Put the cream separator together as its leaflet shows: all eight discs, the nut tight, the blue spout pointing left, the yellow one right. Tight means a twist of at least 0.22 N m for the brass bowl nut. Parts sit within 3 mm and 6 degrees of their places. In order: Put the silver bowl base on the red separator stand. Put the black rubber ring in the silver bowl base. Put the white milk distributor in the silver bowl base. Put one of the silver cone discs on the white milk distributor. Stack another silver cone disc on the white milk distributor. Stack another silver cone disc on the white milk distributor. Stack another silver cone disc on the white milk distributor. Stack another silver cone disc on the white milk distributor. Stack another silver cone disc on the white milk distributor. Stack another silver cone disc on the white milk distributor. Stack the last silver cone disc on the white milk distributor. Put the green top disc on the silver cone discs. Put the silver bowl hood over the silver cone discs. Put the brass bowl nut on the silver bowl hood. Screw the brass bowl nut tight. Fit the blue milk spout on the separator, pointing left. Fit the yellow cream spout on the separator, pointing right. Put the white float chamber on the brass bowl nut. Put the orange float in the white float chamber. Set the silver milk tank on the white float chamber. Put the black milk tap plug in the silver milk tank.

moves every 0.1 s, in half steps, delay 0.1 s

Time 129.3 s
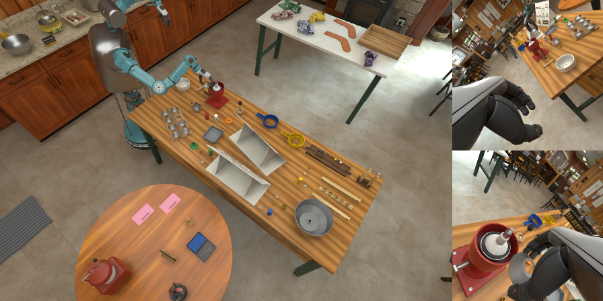C558 R461821603499600500595501468059t515510624i524584625m506585626e382802569 L368797759500600500420500560027t515474624i524432625m506432625e284767789

R564470538
R546482526
R536498520
R536512520
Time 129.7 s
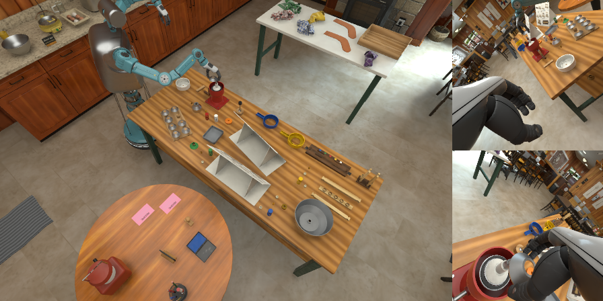C558 R474816611500600500595500468059t515510624i524584625m506585626e391796584 L368797759500600500420500560027t515474624i524432625m506432625e284767789

R528528516
R514544508
R504540502
hold
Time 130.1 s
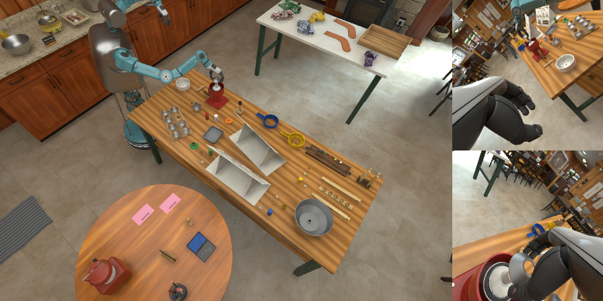C558 R478823613500600500595500468059t515510624i524584625m506585626e393795589 L368797759500600500420500560027t515474624i524432625m506432625e284767789

R500504500
hold
hold
R500502498
R500506500
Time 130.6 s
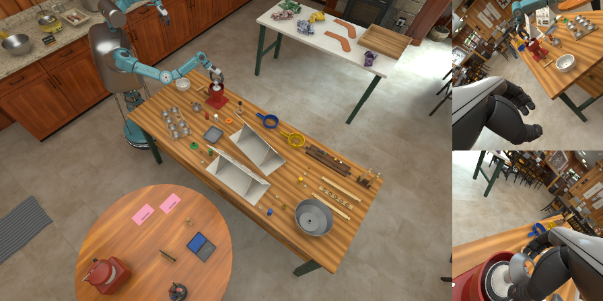C558 R478824613500600500595500468059t515510624i524584625m506585626e392797589 L368797759500600500420500560027t515474624i524432625m506432625e284767789

R500516500
R500528500
R500536500
R500536500
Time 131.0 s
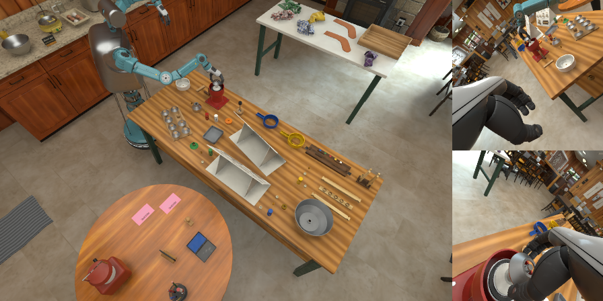C558 R478828613500600500595500468059t515510624i524584625m506585626e392798589 L368797759500600500420500560027t515474624i524432625m506432625e284767789

R500528500
R500518500
R500514500
R500516500
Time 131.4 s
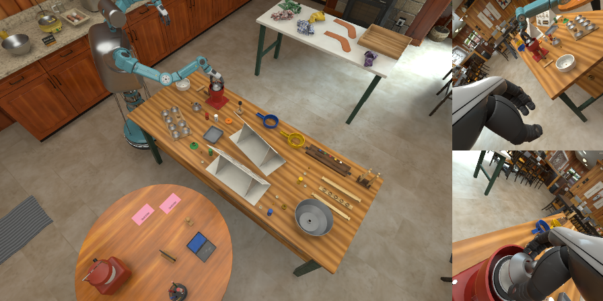C558 R478834613500600500595500468059t515510624i524584625m506585626e391801589 L368797759500600500420500560027t515474624i524432625m506432625e284767789

R500520500
R498524500
R500522500
R500516502t500502500
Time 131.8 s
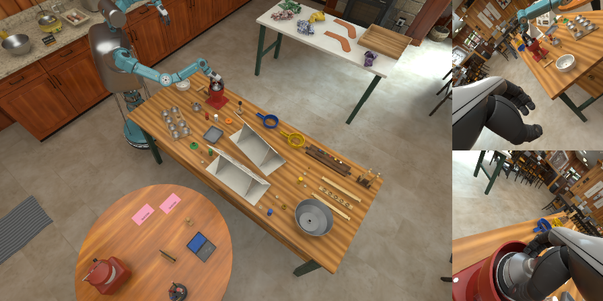C558 R478838613500600500595500468059t515510624i524584625m506585626e390803589 L368797759500600500420500560027t515474624i524432625m506432625e284767789

Rt500501500m500499500
Rt500499500i500501500m500501500
Rt500498500i500502500m500502500
Rt500498500i500503500m500503500
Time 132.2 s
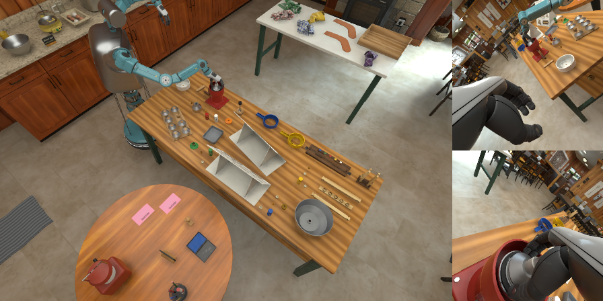C558 R478840613500600500595500468061t515509624i524584625m506585626e390803589 L368797759500600500420500560027t515474624i524432625m506432625e284767789

Rt500497500i500503500m500503500
Rt500496500i500504500m500503500
hold
Rm500502500
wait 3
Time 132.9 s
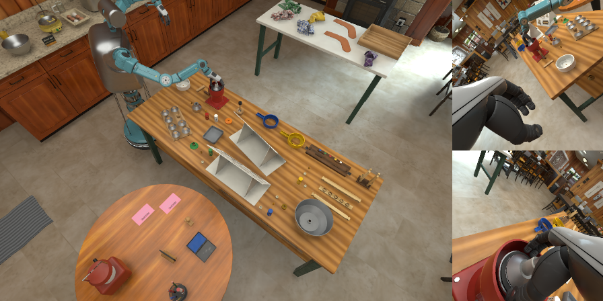C558 R478839613500600500595500468070t515505624i524589625m507589626e390803589 L368797759500600500420500560027t515474624i524432625m506432625e284767789

R500474498500488500500t500499500m500502500
R500444498500476500500e506474478
R500422500500468500500m500501500
R500418500500466502500m500499500
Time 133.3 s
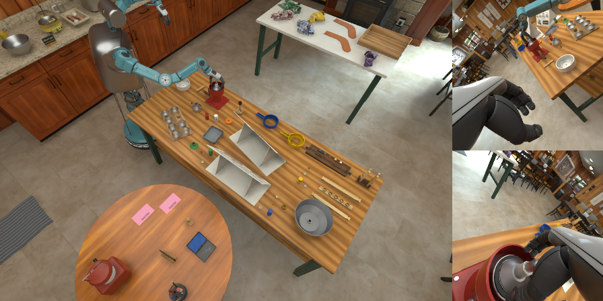C558 R478832613500600500598499479071t515504624i524589625m507591626e390801587 L368797759500600500420500561027t515474624i524432625m506432625e284767789

R496420498500466502500
R488428496502466500500
R468454488502470500500
R454482484500474500500
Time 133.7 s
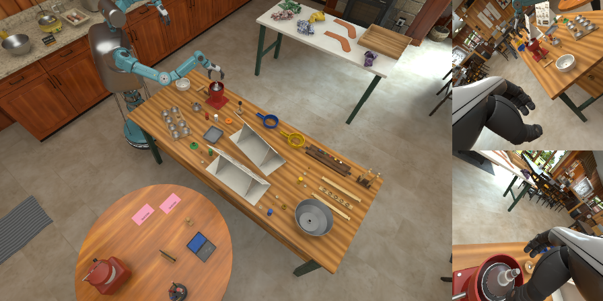C558 R476816613500600500600500504071t515504624i524589625m507590626e391794583 L368797759500600500420500560027t515474624i524432625m506432625e283767789

R452502484500478500500
R454510484500480502500
R444520480500474502500
R432528476500468502500
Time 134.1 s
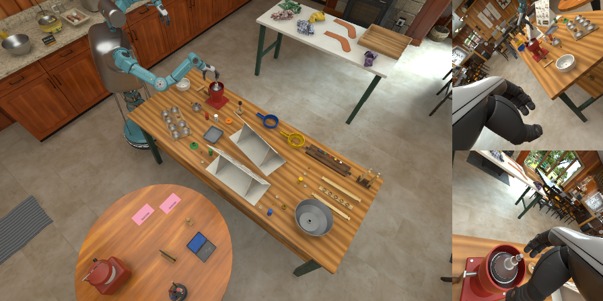C558 R466816609500600500598500521071t515504624i524589625m507590626e386797572 L368797759500600500420500560027t515474624i524432625m506432625e283767789

R424534474500464502500
R424538474502462502500e440500420
R426542476502462502500
R426542474500464502500
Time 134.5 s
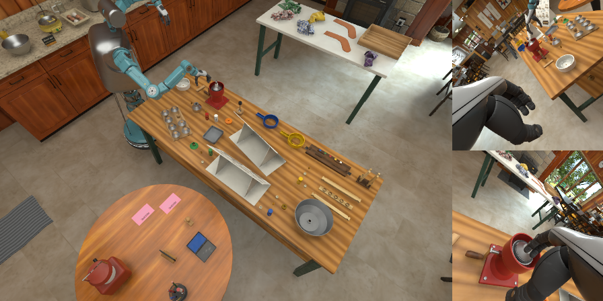C558 R450823604500600500589500545071t515504624i524589625m507590626e375800556 L368797759500600500420500560027t515474624i524432625m506432625e283767789

R426542474500464500500
R424542474502462500500
R424542476502462502500e440468450
R426542476500462502500e444492466
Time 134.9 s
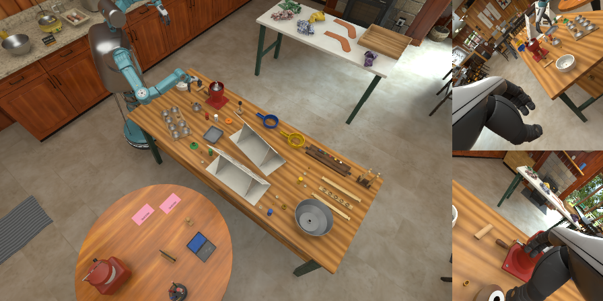C558 R434832599501600500573499568071t515504624i524589625m507590626e361794542 L368797759500600500420500560027t515474624i524432625m506432625e284767789

R428542476500464502500e444520478
R426544474500464502500
R426544474500464502500
R428546474500464502500
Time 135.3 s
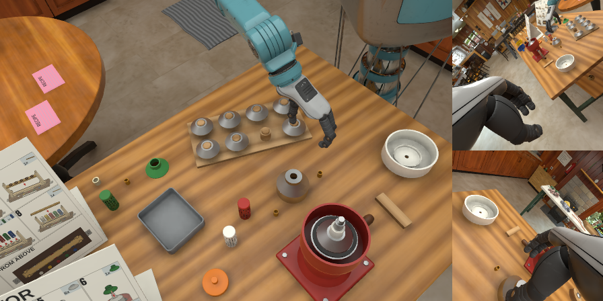C555 R531657371500600499571499430071t515504624i524589625m507590626e490613452 L702613384500600500577500564027t515474624i524432625m506432625e751583460

R491548574502462500500
R492552572502462500500
R494554569500464502500
R493554567500464502500
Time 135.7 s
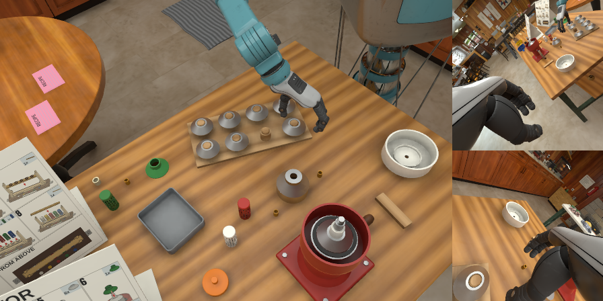C555 R529667386501600500587499452071t515504624i524589625m507590626e493621464 L702613384500600500577500564027t515474624i524432625m506432625e751583460

R494548561502466500500
R495540550502472500500
R499524529
hold
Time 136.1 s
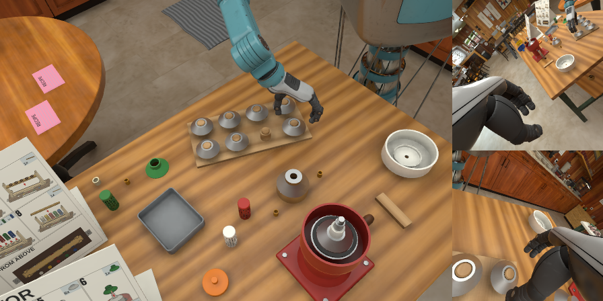C555 R528676398501600500596499472071t515504624i524589625m507590626e495624471 L702613384500600500577500564027t515474624i524432625m506432625e751583460

hold
hold
R500520502500498500500
R503540503500498498500
R503552503
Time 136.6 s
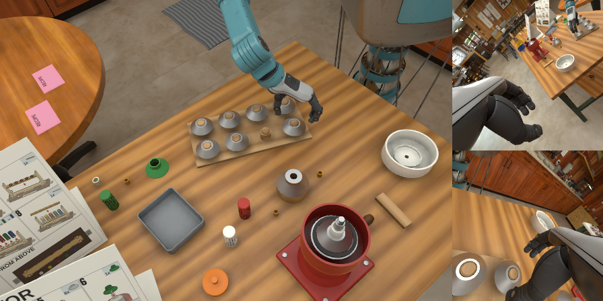C555 R528678399500600500596500473071t515504624i524589625m507590626e495625472 L702613384500600500577500564027t515474624i524432625m506432625e751583460

R503550503
R500538502
R500524500
hold
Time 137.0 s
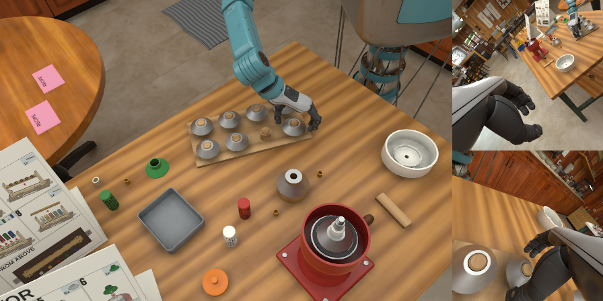C555 R529688399501600500596499473071t515504624i524589625m507590626e497628472 L702613384500600500577500564027t515474624i524432625m506432625e751583460

hold
R500500500
Rt500505500i500495500m500495500
hold
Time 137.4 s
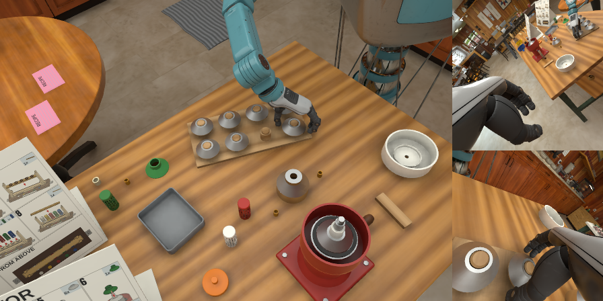C555 R529689399501600500596499473071t515504624i524589625m507590626e498629472 L702613384500600500577500564027t515474624i524432625m506432625e751583460

Rt500505500i500495500m500495500
Rt500501500i500499500m500499500
Rt500501500i500499500m500499500
hold
hold
Rt500501500i500499500
Rm500499500
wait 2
R500498500t500502500i500499500m500498499
R500494500t500503500
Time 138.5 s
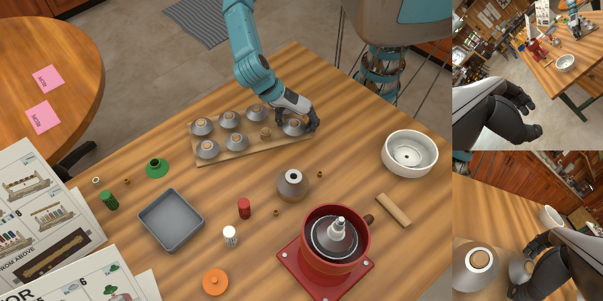C555 R529689399501600500596499473060t515509624i524583625m507585626e498629472 L702613384500600500577500564027t515474624i524432625m506432625e751583460

R500478500
R500460498i500499500
R500436492500504500500
R502420481500508500500m500498500
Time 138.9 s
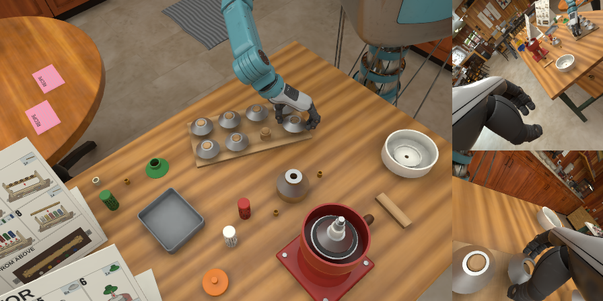C555 R529685399501600500596499473059t515509624i524583625m507584625e497627472 L702613384500600500577500564027t515474624i524432625m506432625e751583460

R502430475500510500500
R503450469500512500500
R503460460500514500500e487480470
R505460450500518498500
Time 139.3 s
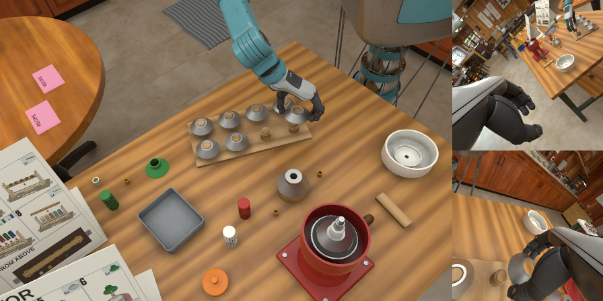C555 R529671394501600500594499466059t515509624i524583625m507584625e494623469 L702613384500600500577500564027t515474624i524432625m506432625e751583460

R507454433500524500500
R507448416500532500500
R507448406500536500500
R509452406500534500500
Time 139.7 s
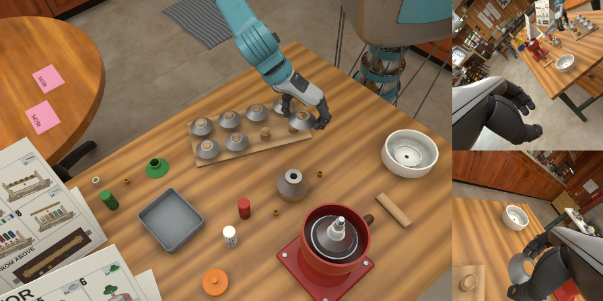C555 R530661381501600500587499450059t515509624i524583625m507584625e491617459 L702613384500600500577500564027t515474624i524432625m506432625e751583460

R509456414500532500500
R505462425500528500500
R504462427498528499500e516506447
R505458417498532499500e535542437
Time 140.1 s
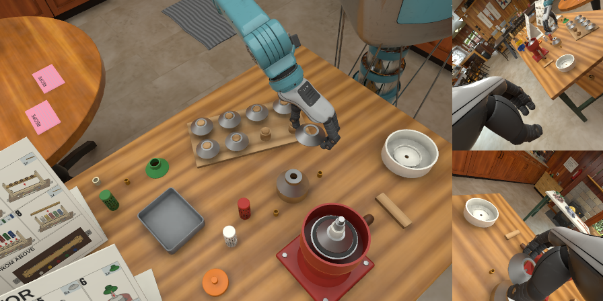C555 R532652363501600501573500432059t515509624i524583625m507584625e490606444 L702613384500600500577500564027t515474624i524432625m506432625e751583460

R509454407500534500500e547544421
R510450401499534502500
R512450401499536502500
R510452403498536500500
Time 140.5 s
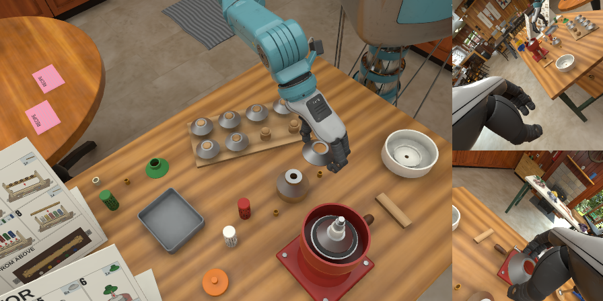C555 R533643344501600501555500416059t515509624i524583625m507584625e499613429 L702613384500600500577500564027t515474624i524432625m506432625e751583460

R508454404498536500500
R507464408499534502500
R508474420499530502500
R507484441499522502500
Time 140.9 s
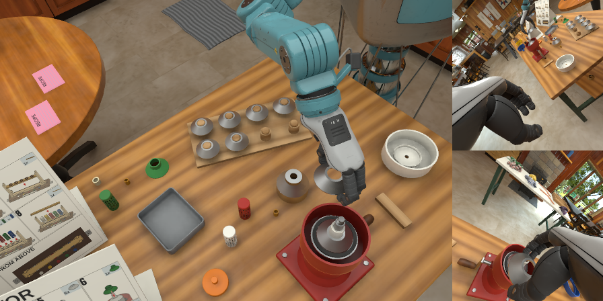C555 R535633324501600500531500405059t515509624i524583625m507584625e512612411 L702613384500600500577500564027t515474624i524432625m506432625e751583460

R504496456498516500500
R504512456498516500500
R505528458498516500500
R504544472500510502500
